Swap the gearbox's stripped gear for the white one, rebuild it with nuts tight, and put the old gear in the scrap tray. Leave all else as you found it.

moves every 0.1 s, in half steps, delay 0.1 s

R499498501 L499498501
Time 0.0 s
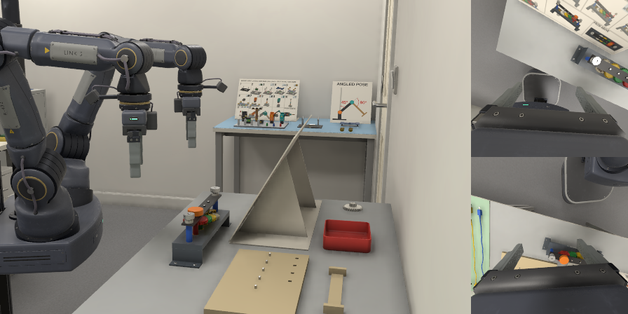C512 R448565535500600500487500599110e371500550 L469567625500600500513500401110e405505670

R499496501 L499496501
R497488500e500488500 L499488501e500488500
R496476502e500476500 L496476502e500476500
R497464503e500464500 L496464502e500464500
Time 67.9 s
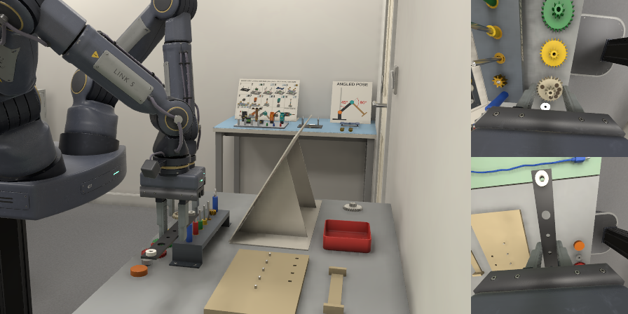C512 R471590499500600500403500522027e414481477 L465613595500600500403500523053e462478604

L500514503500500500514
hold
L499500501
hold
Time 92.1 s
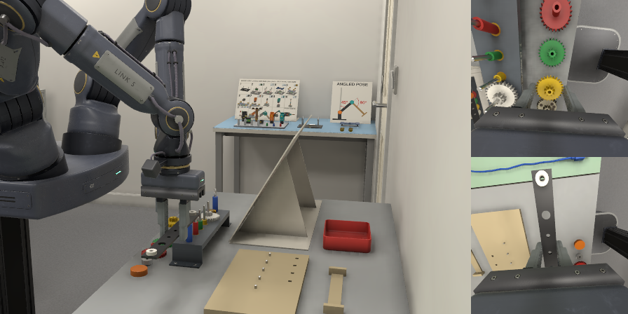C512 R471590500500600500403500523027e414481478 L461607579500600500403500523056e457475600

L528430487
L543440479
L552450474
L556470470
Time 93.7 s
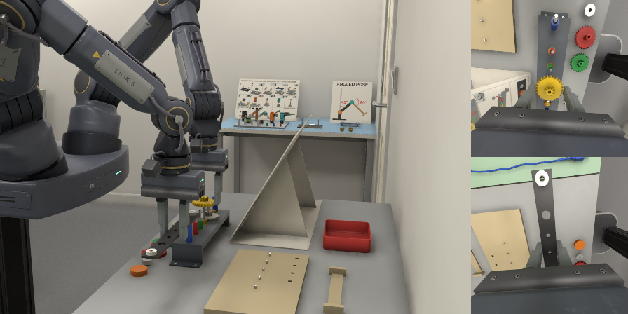C512 R471590500500600500403500523027e414481478 L481593568500600500403500523056e462473613

L500510503
L499510501
L499510501
L499508501
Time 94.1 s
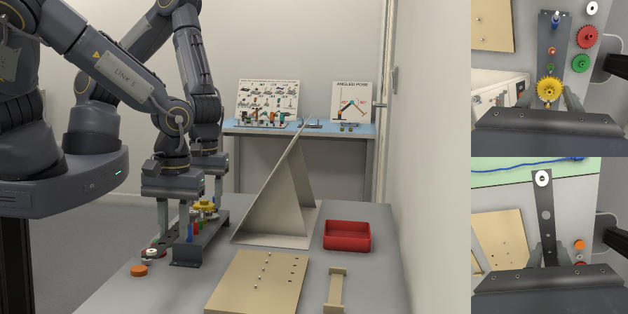C512 R471590500500600500403500523027e414481478 L481595568500600500403500522056e463474612

L499508501
L499508501
L499510501
L499510501
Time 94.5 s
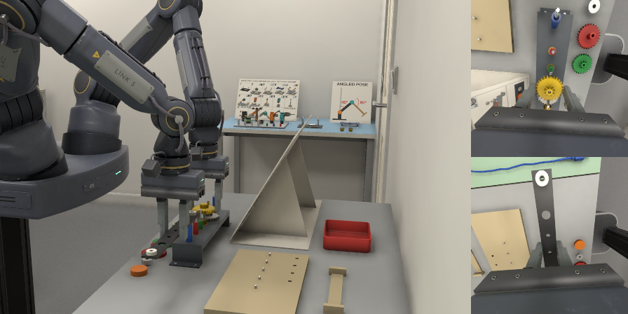C512 R471590500500600500403500523027e414481478 L481598568500600500403500523056e463476611

L499508501
L499508501
L499510501
L499510501
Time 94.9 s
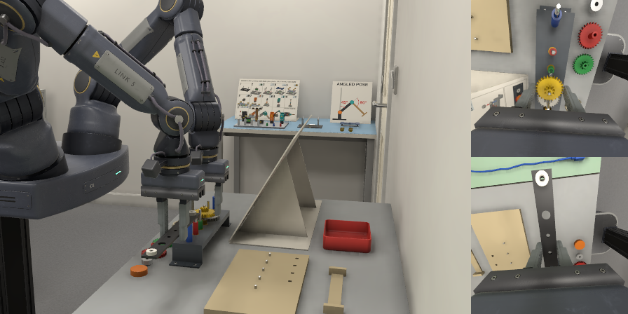C512 R471590500500600500403500523027e414481478 L481600568500600500403500523056e464477610

L499508501
L499508501
L499510501
L499508501
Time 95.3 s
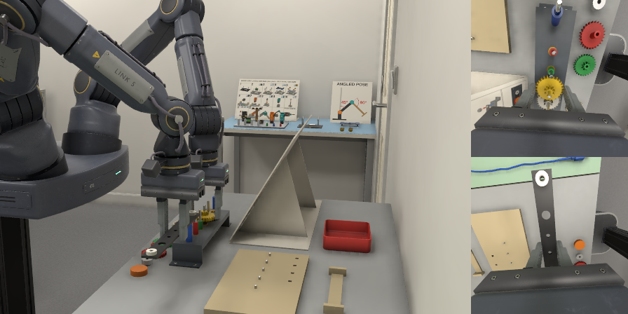C512 R471590500500600500403500523027e414481478 L481602568500600500403500522056e465479609

hold
hold
L499500501500500500512
hold
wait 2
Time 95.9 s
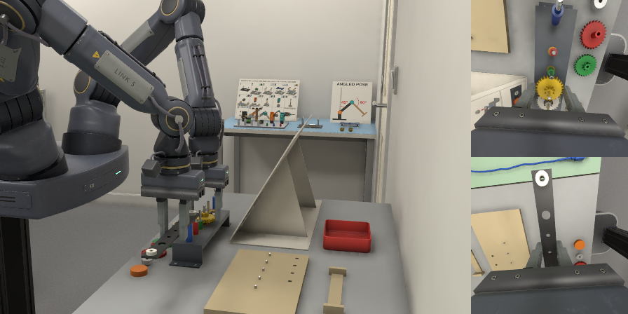C512 R471590500500600500403500523027e414481478 L481603568500600500403500522056e465479609

hold
hold
L493484502
L484462500
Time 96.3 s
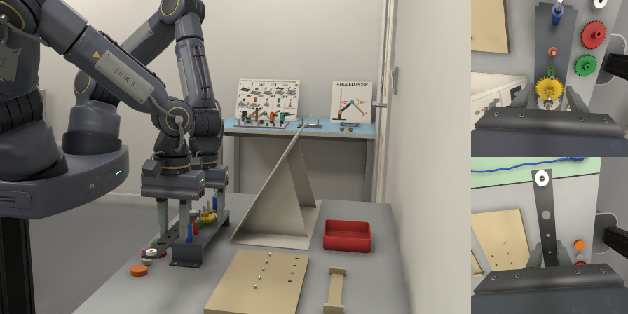C512 R471590499500600500403500523027e414481478 L481602568500600500403500522068e465478609

L471446496
L455444490
L443460486
L435488486
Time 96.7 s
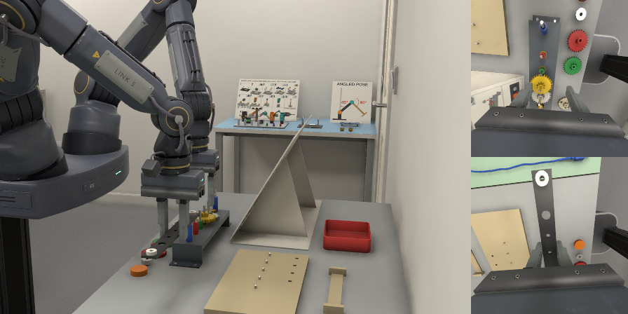C512 R471590500500600500403500523027e414481478 L474592566500600500403500522068e460472611

L436518488
L440544489
L447560490
L464564492
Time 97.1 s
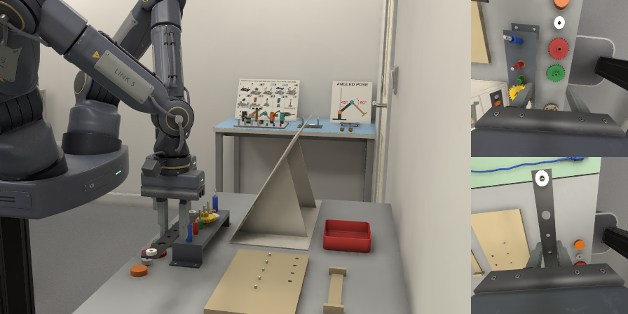C512 R471590500500600500403500523027e414481478 L461598563500600500403500522068e454471604

L480554498
L492538501
L497524503
L499510501
